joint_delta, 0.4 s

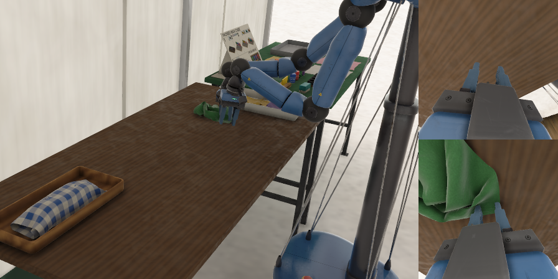R joints -12 35 47 0 -82 94, 611 -102 821, -1 0 -100, -99 -13 1, 31. L joints -4 7 106 0 -105 -55, 498 190 922, 14 0 -99, -85 -52 -12, 40. Torso joints 743. Base. Camera -117 1932 1632, 34 -85 -40, -92 -39 7

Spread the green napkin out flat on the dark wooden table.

R500509467500526500500 L500501499500500500500 B500500500
